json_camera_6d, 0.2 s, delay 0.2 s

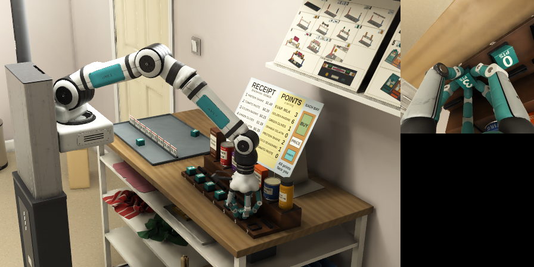R 145 264 1990, -2 94 35, 88 -14 45, 31, tips 0 -25 147, 23 -7 146, 12 20 146, -11 19 146, -21 -7 147. Base. Camera 1003, 0 -93 -36
{"arm": {"position": [0.145, 0.264, 1.990], "rotation": [-0.467, -0.317, 0.825, 0.884, -0.144, 0.445], "gripper": 0.031, "thumb": [0.000, -0.025, 0.147], "index": [0.023, -0.007, 0.146], "middle": [0.012, 0.020, 0.146], "ring": [-0.011, 0.019, 0.146], "little": [-0.021, -0.007, 0.147]}, "base": [0.000, 0.000, 0.000]}

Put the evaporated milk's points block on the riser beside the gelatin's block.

{"arm": {"position": [0.144, 0.232, 1.983], "rotation": [-0.467, -0.317, 0.825, 0.884, -0.144, 0.445], "gripper": 0.053, "thumb": [0.000, -0.036, 0.146], "index": [0.033, -0.011, 0.146], "middle": [0.021, 0.028, 0.146], "ring": [-0.020, 0.028, 0.146], "little": [-0.033, -0.011, 0.146]}, "base": [0.000, 0.000, 0.000]}
